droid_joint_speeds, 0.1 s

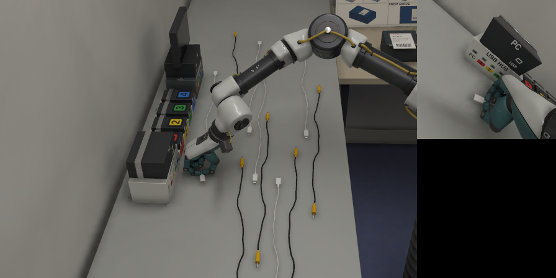R joints -25 119 74 -77 30 -141, 540 -563 845, 1 2 -100, 80 -61 0, 0, tips 17 37 106, 19 52 107, 7 43 67, -9 41 60, -21 40 54. Torso joints 193. Base. Camera 1032 400 1815, -38 -69 -62, -84 53 -8

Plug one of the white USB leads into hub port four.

[0.05, 0.00, 0.02, -0.01, 0.04, 0.01, 1.00, -0.004, 0.010, -0.004, 0.000, 0.000, 0.000, 0.000, 0.000, 0.000, 0.000, 0.000, 0.000, 0.000, 0.000, 0.000, 0.000, 0.000, 0.000, 0.00]
